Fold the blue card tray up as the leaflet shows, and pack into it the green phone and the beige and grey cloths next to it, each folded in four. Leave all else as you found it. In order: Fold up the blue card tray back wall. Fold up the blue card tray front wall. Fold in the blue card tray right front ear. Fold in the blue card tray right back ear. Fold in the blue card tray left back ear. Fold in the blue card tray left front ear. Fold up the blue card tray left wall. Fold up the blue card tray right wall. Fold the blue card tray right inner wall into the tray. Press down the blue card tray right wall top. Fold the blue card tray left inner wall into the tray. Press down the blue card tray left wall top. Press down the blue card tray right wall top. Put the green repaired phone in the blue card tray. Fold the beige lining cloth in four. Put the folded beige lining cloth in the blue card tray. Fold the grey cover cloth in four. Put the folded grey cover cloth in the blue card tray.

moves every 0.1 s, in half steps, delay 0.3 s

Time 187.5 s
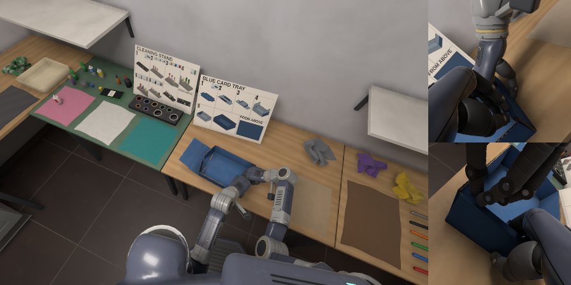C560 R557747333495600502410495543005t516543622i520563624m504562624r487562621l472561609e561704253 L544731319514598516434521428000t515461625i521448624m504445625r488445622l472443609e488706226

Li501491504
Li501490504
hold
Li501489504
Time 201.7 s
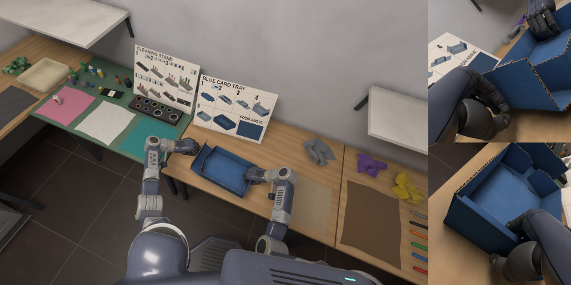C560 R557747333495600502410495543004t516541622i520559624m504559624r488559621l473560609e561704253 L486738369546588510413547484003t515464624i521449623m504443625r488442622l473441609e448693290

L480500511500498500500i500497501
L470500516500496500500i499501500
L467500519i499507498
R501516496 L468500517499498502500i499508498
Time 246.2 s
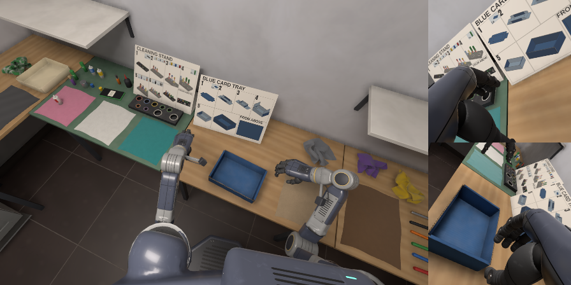C560 R583696322485598513423480561039t515520624i521574626m504574626r487574622l473576609e588705255 L481704361504596527485527405096t515509624i521398625m504398625r487397622l472400605e460708263

R506488500503520503500
R504494499502512501500
hold
hold
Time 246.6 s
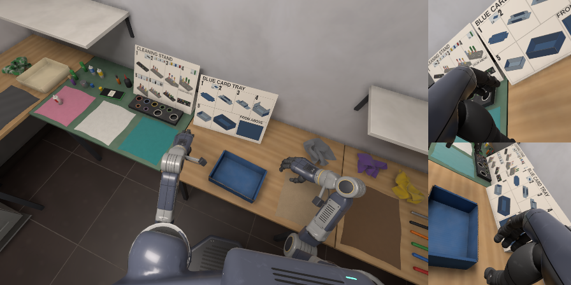C560 R585691323485597518438476575040t515520624i521574626m504574626r487575622l473576609e587705254 L481704361504596527485527405096t515509624i521398625m504398625r487397622l472400605e460708263

hold
B501503501
B503508501
B504515502
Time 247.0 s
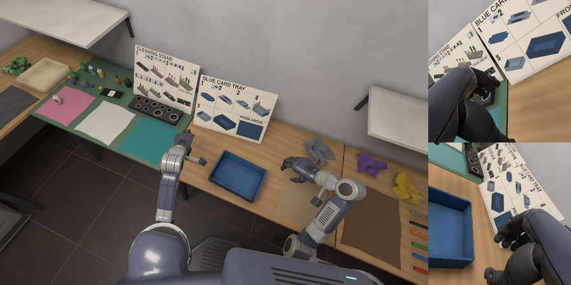C560 R585691323485597519442476578040t515520624i521574626m504574626r487575622l473576609e587706253 L481704361504596527485527405096t515509624i521398625m504398625r487397622l472400605e460708263

B506521503
B508526504
B510531505
B511537506
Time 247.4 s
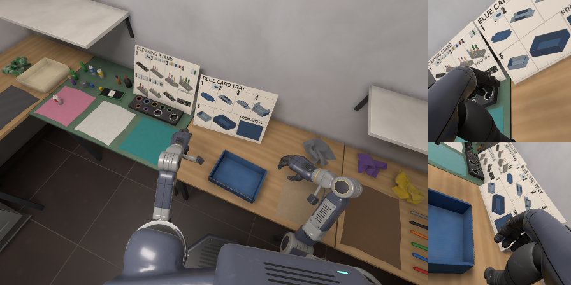C560 R581691326485597519442475578040t515520624i521574626m504574626r487575622l473576609e584706255 L476703363503596527485527405096t515509624i521398625m504398625r487397622l472400605e456708264

B513542507
B514546507
B515550508
B516554509
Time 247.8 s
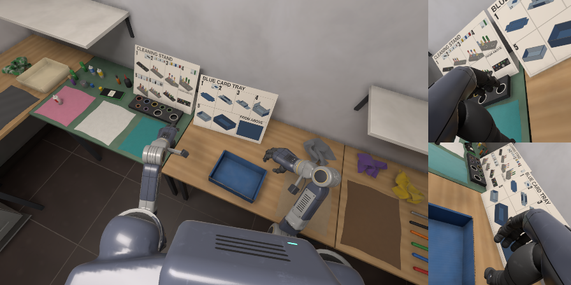C560 R566691335485597519441475577040t515520624i521574626m504574626r487575622l473576609e571706263 L460703370503596527486527405096t515509624i521398625m504398625r487397622l472400605e443708270

B517558509
B518561509
B519564510
B520566511
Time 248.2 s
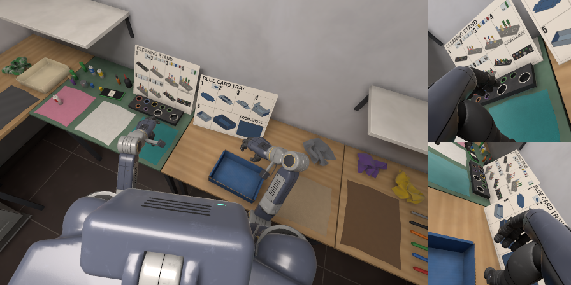C560 R538691349484597519438475575040t515520624i521574626m504574626r487575622l473576609e543706279 L432703382502596527489527404096t515509624i521398625m504398625r487397622l472400605e415708282

B520567511
B520568510
B521568510
B521568511
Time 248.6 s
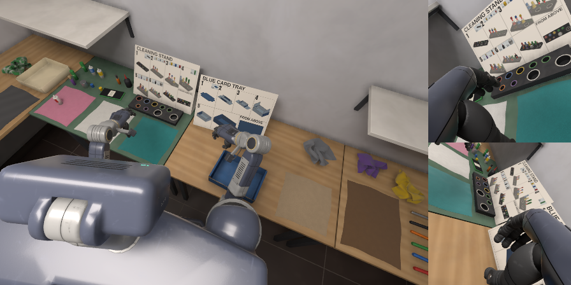C560 R507691365484597518436476573040t515520624i521574626m504574626r487575622l473576609e515706295 L400704394501596527492527404096t515509624i521398625m504398625r487397622l472400605e387708294

B520568511
B520567510
B520566510
B519564510
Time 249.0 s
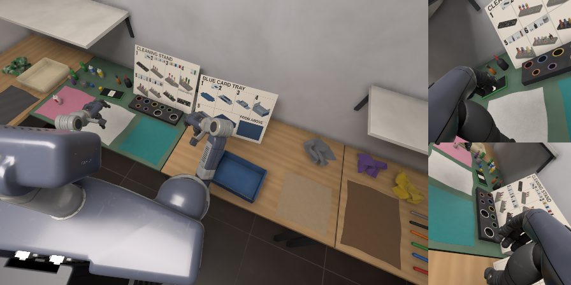C560 R475691380483597518434476571040t515520624i521574626m504574626r487575622l473576609e484706310 L366704405500596527496527404096t515509624i521398625m504398625r487397622l472400605e357708305

B518561510
B517558509
B516554509
B515550508
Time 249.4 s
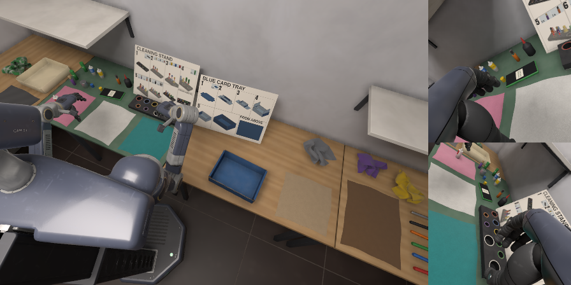C560 R443691393483597517431476569040t515520624i521574626m504574626r487575622l473576609e456706323 L334704415500596527499527404096t515509624i521398625m504398625r487397622l472400605e328708314

B514547507
B513542506
B511537506
B510532505
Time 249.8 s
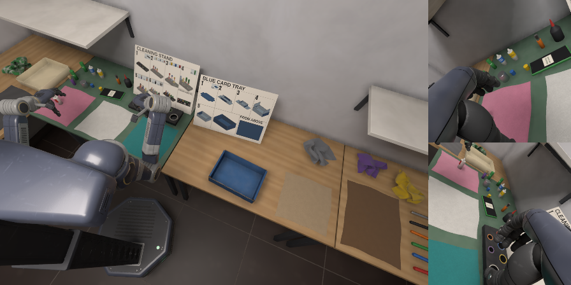C560 R421691401482597517430476567040t515520624i521574626m504574626r487575622l473576609e438706331 L312704421499596527501527404096t515509624i521398625m504398625r487397622l472400605e310708319

B508526504
B506520503
B504514503
B503509502
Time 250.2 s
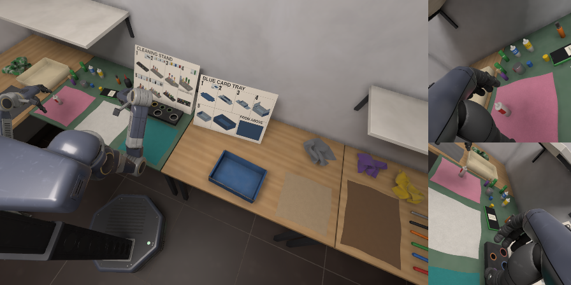C560 R403691408482597516429476566040t515520624i521574626m504574626r487575622l473576609e420706338 L294704425499596527502527404096t515509624i521398625m504398625r487397622l472400605e293708324

hold
hold
hold
hold
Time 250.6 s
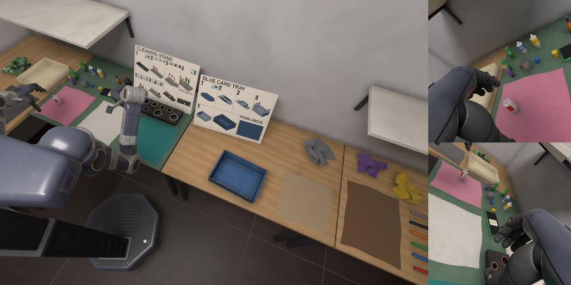C560 R397691410482597516428476565040t515520624i521574626m504574626r487575622l473576609e413706341 L287704427499596527503527404096t515509624i521398625m504398625r487397622l472400605e286708326

hold
hold
R501500498
R501506498e500506500 Le494504507
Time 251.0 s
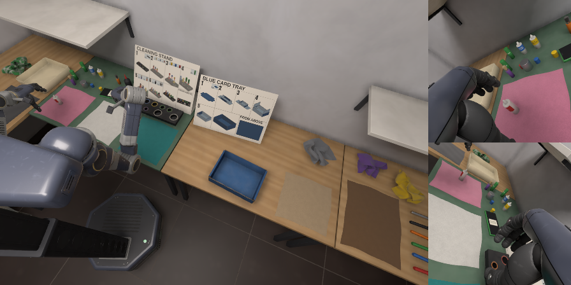C560 R398691410482597516428476565040t515520624i521574626m504574626r487575622l473576609e413706341 L288704427498596527503527404096t515509624i521398625m504398625r487397622l472400605e286708326

R501514498e499514502 L501496498e488510511
R501520498e499522502 Le482516518
R501524498e501526502 Le479518521
R501530498e501532502 L501498498e479522523
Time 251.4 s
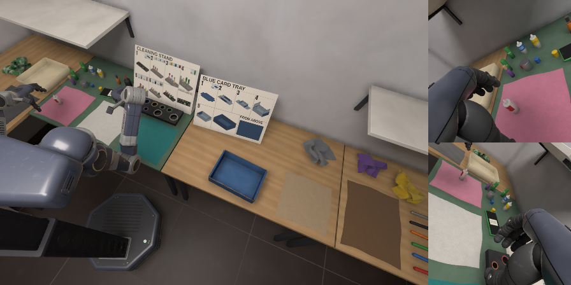C560 R398692410482597516428476565040t515520624i521574626m504574626r487575622l473576609e413707341 L288704427498596527503527404096t515509624i521398625m504398625r487397622l472400605e285709327

R501534498e499536502 Le475522526
R501536498e499538502 Le472524529
R501538498e501540502 Le474522532
R501538498e501540502 Le474522532
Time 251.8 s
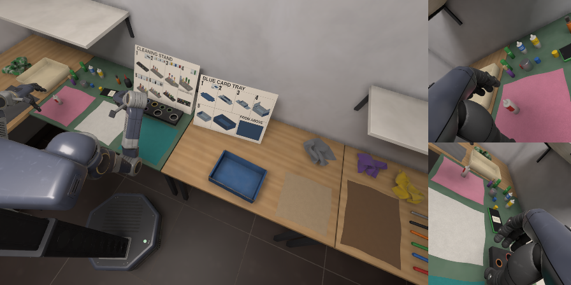C560 R398698410482597516428476565040t515520624i521574626m504574626r487575622l473576609e413712341 L288704427498596527503527404096t515509624i521398625m504398625r487397622l472400605e282713330

R501536498e499538502 Le476520530
R501534498e500536500 Le479518529
R501532496e500532500 Le482514526
R501528496e500528500 L501500498e485512523
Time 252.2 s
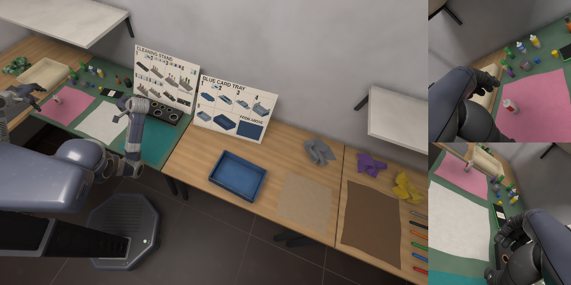C560 R398708410482597516428476565040t515520624i521574626m504574626r487575622l473576609e413723341 L288703427498596527503527404096t515509624i521398625m504398625r487397622l472400605e275719338

R501522498e499522502 Le488510517
R501516498e499516502
R501508498e500508500
Re500502500
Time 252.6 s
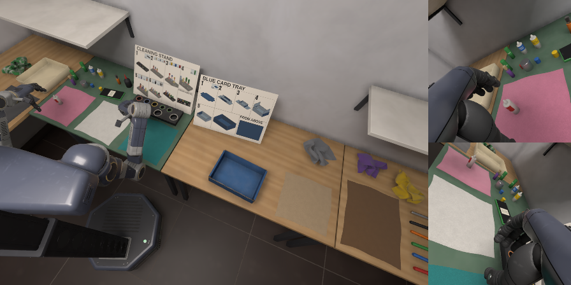C560 R398714410482597516428476565040t515520624i521574626m504574626r487575622l473576609e413728341 L288703427498596527503527404096t515509624i521398625m504398625r487397622l472400605e272722342

hold
hold
L513502504
L528504512498502499500
L544508522496506501500
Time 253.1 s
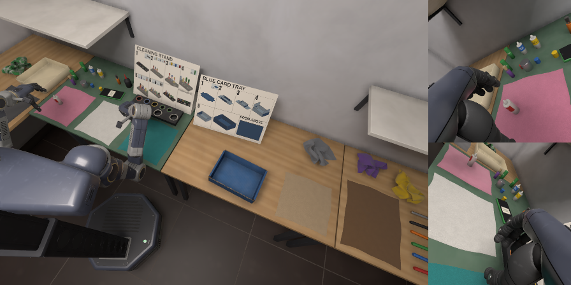C560 R398715410482597516428476565040t515520624i521574626m504574626r487575622l473576609e413730341 L288703427498596527503527404096t515509624i521398625m504398625r487397622l472400605e271722344

L558512530496506501500
R501500498 L568516539496506501500
L573518543494508500500
L573522547494508500500
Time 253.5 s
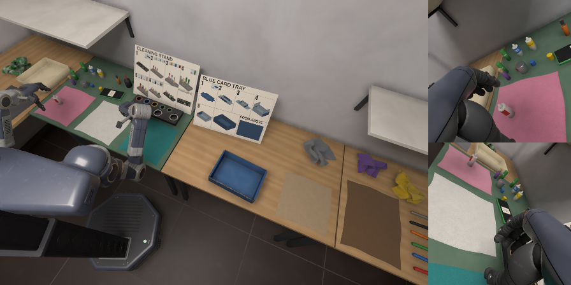C560 R398715410482597516428476565040t515520624i521574626m504574626r487575622l473576609e413730341 L295705431499597525500525403096t515509624i521398625m504398625r487397622l472400605e273721349

L570526550494508500500t500499500i500501500m500501500r500501500
L565526553494508500500e519478541
L563526554496508499500l500499500e519474541
L560526556496508499500
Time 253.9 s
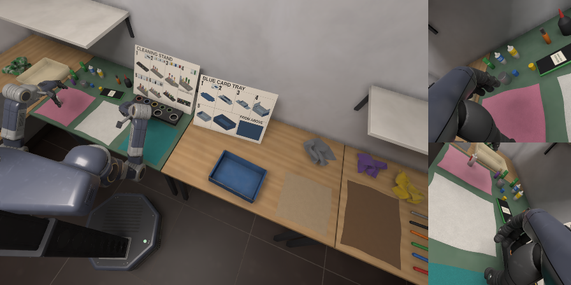C560 R398716410482597516428476565040t515520624i521574626m504574626r487575622l473576609e413730341 L311710441500598520495520402096t515509624i521398625m504398625r487397622l472400605e277717359

L557528559496508501500
L556532563494508500500
L558534565494508500500
L557536567494508500500
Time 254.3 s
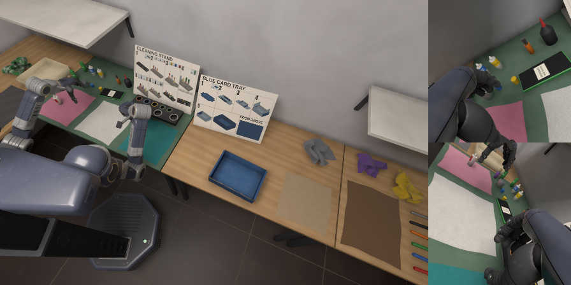C560 R398716410482597516428476565040t515520624i521574626m504574626r487575622l473576609e413730341 L325716454501599515489515402094t515508624i521399625m504399625r487398622l472399604e282711369

L553540568496508501500t500499500i500501500m500501500r500501500
L544546561496510501500
L536552555496508501500t500498500i500501500r500501500
L523556540496506499500t500499500m500501500r500501500l500501500
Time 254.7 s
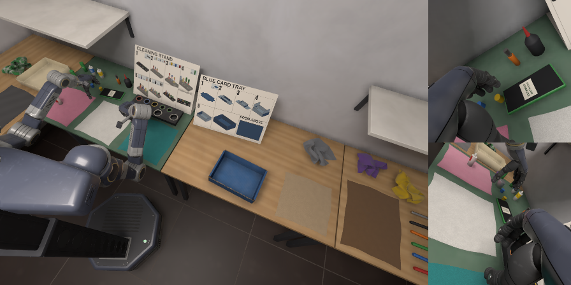C560 R398716410482597516428476565040t515520624i521574626m504574626r487575622l473576609e413730341 L338725468500600508483508402094t515508624i521399625m504399625r487398622l472399604e293702378

L513554527496504499500i500501500r500501500l500501501
L505544518498502501500
L502534509l500502501
L499518502l500501500
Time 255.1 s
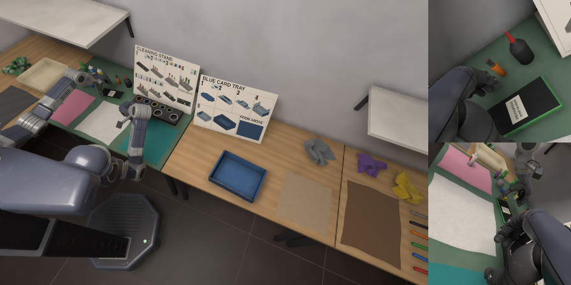C560 R398716410482597516428476565040t515520624i521574626m504574626r487575622l473576609e413730341 L345735478500600504477504403091t515506624i521400625m504400625r487399622l472400604e301696383

L499506498501500498500
L499498498l500499500
L499498498500500500500l500499500
hold
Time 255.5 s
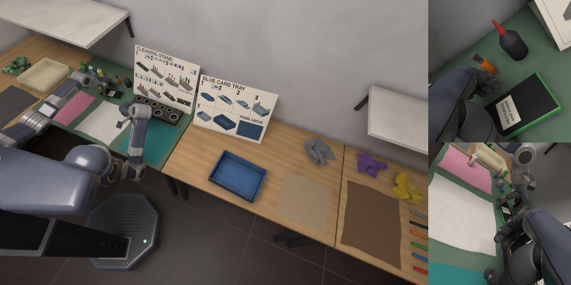C560 R398716410482597516428476565040t515520624i521574626m504574626r487575622l473576609e413730341 L346743481500600502476502403090t515506624i521401625m504400625r487400622l472402605e305694384

L501500498t500498500i500501500m500501500r500502500
L501510502m500502500l500501501
L505518506t500499500m500501500r500502500
L504516501t500499500i500501500m500502500
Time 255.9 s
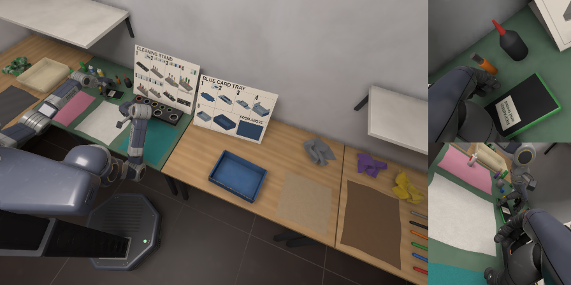C560 R398716410482597516428476565040t515520624i521574626m504574626r487575622l473576609e413730341 L346743481500600502476502403090t515506624i521401625m504400625r487400622l472401605e305694384

L502510499t500498500m500501500r500502500l500501501
L499508498t500493501i500503500m500502500
L497506497t500499500i500501500
hold
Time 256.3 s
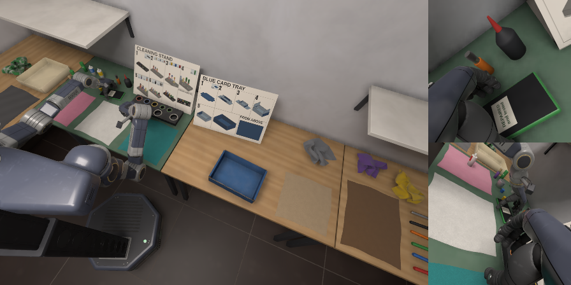C560 R398716410482597516428476565040t515520624i521574626m504574626r487575622l473576609e413730341 L346746482500600502476502403087t515504624i521402625m504402625r487402622l472402605e308693384

Lt499503500
hold
Lt499497500i500504500m500505500r500504500l500504502
Lt499497499i500505500l500505502
